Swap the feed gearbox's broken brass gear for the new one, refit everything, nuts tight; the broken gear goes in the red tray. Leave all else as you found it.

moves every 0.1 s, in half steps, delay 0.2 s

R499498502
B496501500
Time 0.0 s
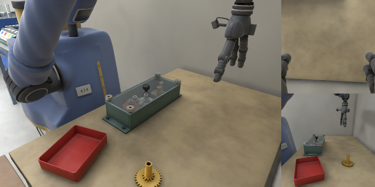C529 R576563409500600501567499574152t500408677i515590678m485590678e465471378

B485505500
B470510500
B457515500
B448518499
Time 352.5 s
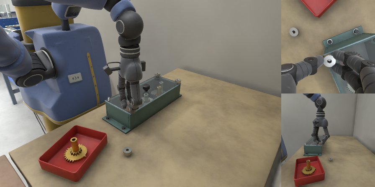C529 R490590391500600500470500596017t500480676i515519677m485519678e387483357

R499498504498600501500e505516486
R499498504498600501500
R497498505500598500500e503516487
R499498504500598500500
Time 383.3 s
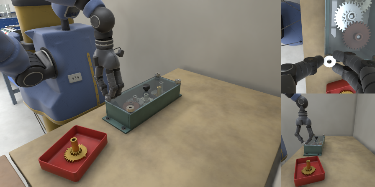C529 R468590412500600500571500430017t500480676i515518678m485520678e371475364

hold
hold
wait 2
R501498502500540500500t500507497i500495498m500495498
R501498504499580498500e499508490
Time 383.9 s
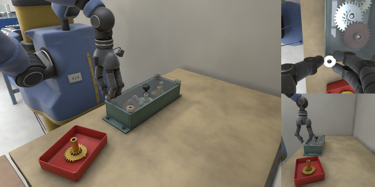C529 R468589412500600500571500430017t500480676i515518678m485520678e371475364

R501498504498598499500m500494498
R501496504498600501500t500509497i500494498m500493498e502508491
R502498501500600500500t500510497i500493498m500492498
R502498501499600498500t500510496i500492497m500491497e499510490
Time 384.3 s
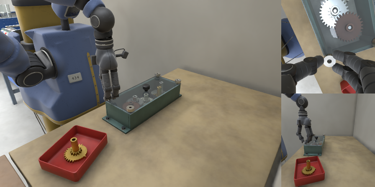C529 R468589412500600500534500406017t500480676i515519678m485520678e371476363

R502498501498598499500
R501498502498598501500m500492497e504508491
R502498501500598500500
R500498500500598500500e499510490
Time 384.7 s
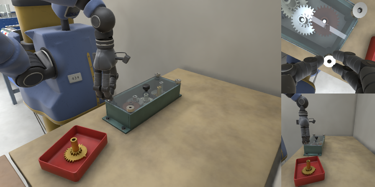C529 R469589412500600500471500404017t500480676i515518678m485519678e372478361

R500498500500600500500
R501496502498600499500e500508492
R500496500498598499500
R501498502498598501500e499506490
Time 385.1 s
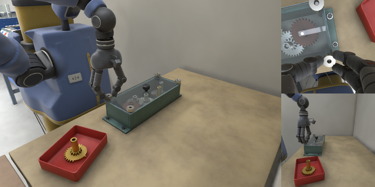C529 R469590412500600501411500454017t500480676i515518677m485519678e373480359

R500498500500598500500
R500496500500600500500e499508490
R498498501500600500500
R499498502498600501500e500508492
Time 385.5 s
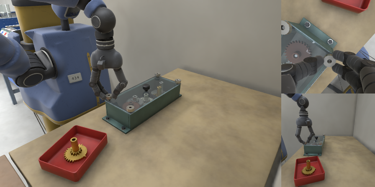C529 R469590411500600500403500524017t500480676i515518677m485519678e374481358

R499498502498598501500
R499496502498598501500e498508492
R499498502499598498500
R499498502499600498500e496508491
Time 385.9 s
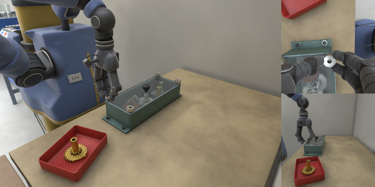C529 R469590411500600500443500582017t500480676i515518677m485519678e374483356

R499498502500600500500
R499498504500598500500e500506494
R499498502500598500500
R499496504498600501500e498508492
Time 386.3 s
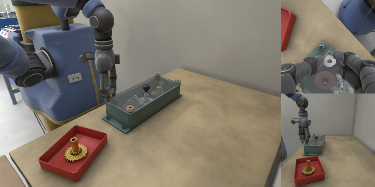C529 R468590411501600500502500600017t500480675i515518678m485520678e374484355

R499498504500600500500
R499498504500598500500e498508492
R499498504500598500500
R499498504498600499500e500506494
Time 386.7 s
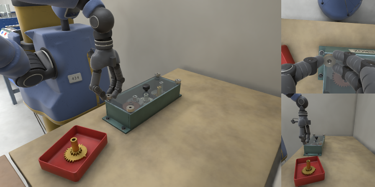C529 R468590411500600500573500568017t500480676i515518677m485519677e375486353

R501498504498600499500
R501498504500598500500t500509497i500494498m500493498e500506494
R501498504500566500500t500504499i500497499m500497499
R501496502500524500500t500499500i500501500m500501500
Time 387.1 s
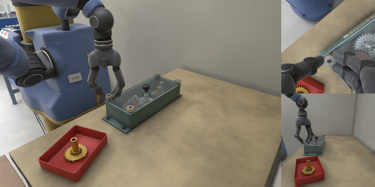C529 R468590411500600499600500503017t500480675i515518677m485519678e376486353

R501496502500470500500t500498500i500502500m500502500
R500496500500428500500t500497500i500503500m500503500
R498496501500406500500t500497500i500503500m500503500e490498503
R498496501500400500500m500503500
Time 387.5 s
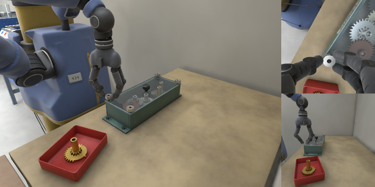C529 R468590412500600500598500483020t500478676i515520678m485521678e376486352

R500496500500400500500t500499500i500502500e491496504
R502498499500400500500t500499500i500502500
R502498501500400500500t500499500i500502500m500501500e495496503
R502498501501400502500i500502500
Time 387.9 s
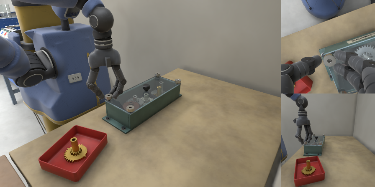C529 R468589411500600500587500550026t500475676i515523678m485524678e375486353

R502498501501400502500t500499500m500501500e495494505
R502498501500400500500
R501496504500400500500e493496504
R501498504500400500500
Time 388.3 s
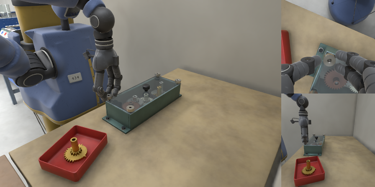C529 R468589411500600500532500595029t500474676i515525678m485525678e374484354

R503498503500400500500e497496505
R503498503500400500500
R503498505500400500500e497494505
R501498504500400500500
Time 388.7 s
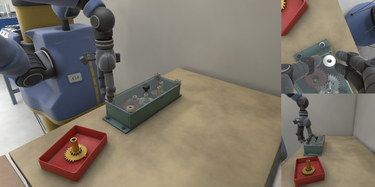C529 R469589411500600500461500592029t500474676i515525678m485525678e374483356

R501498504500402500500e495494505
R501498504500400500500
R502496506500400500500e496494507
R500498506500400500500
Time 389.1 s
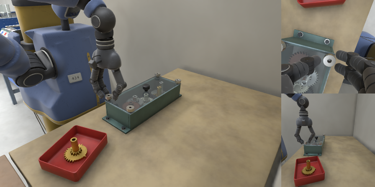C529 R469589411500600500410500543029t500474676i515525678m485525678e374481357

R500498506500400500500e493494506
R499498504500400500500
R499498504500400500500e493494506
R497498505500402500500
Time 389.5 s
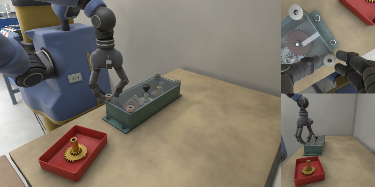C529 R469589412500600500404500472029t500474676i515525678m485525678e373480359

R497496505501402502500e493494506
R497498503501400502500
R499498502500400500500e493496504
R497498503500400500500t500505500i500496500m500496500
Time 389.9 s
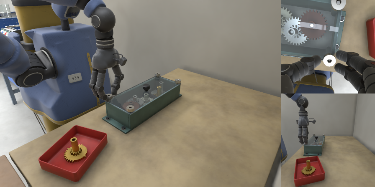C529 R469589412500600500446500416029t500474676i515525678m485525678e373478361

R497498503500400500500t500509500e491494506
R499500502500406500500t500504500i500496500m500496500
R499500502500438500500t500499500i500496500m500496500
R499500502501474502500i500496500m500496500
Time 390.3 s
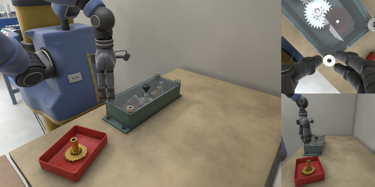C529 R468589412500600500507500400025t500476676i515524678m485524678e372477362

Rt500502500i500499500m500499500
R501498504500500500500t500507499i500497499m500497499
R501498504500506500500t500511497i500494498m500494498
R501498502500536500500t500508497m500495498e497504497
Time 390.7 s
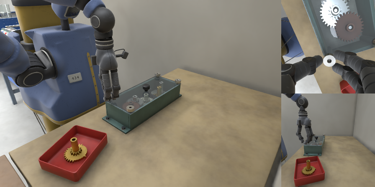C529 R468590412499600500543500410021t500477676i515521678m485520678e372476363

R502498501499572498500t500508497i500493498m500493498
R503498503498592499500e500508492
R502498501498596501500t500510497i500493498m500493498
R502498501500600500500t500511496i500492497m500492497e504508491
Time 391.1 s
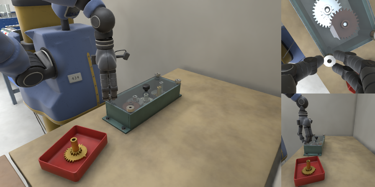C529 R468590412500600500519500402018t500480676i515520678m485520678e372477362

R502498501499602498500t500512496
R502498501499600498500e501510489
R502498499500602500500
R500498500498602501500e502508491
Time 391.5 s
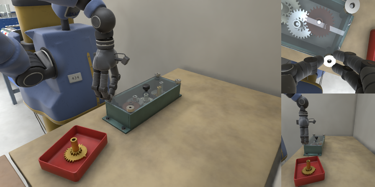C529 R469590412500600500450500414017t500480676i515519678m485519678e373478360

R500498500498602501500
R500498500498602501500e500508492
R500498500500602500500
R500498500499602498500e497508490
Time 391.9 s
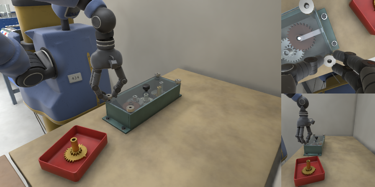C529 R469590412500600500405500470017t500480676i515519678m485519678e374480359

R498498501498602499500
R498498501498602501500e500508492
R498498501500600500500
R498498501500598500500e497510490
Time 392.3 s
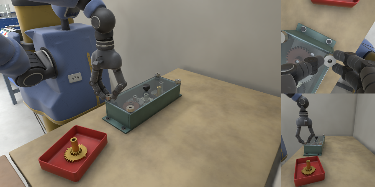C529 R469590411501600500409500542017t500480676i515520678m485519678e374481357

R497498503500596500500
R497498503498596501500e500508492
R497498503498598501500
R497498503500598500500e498508492
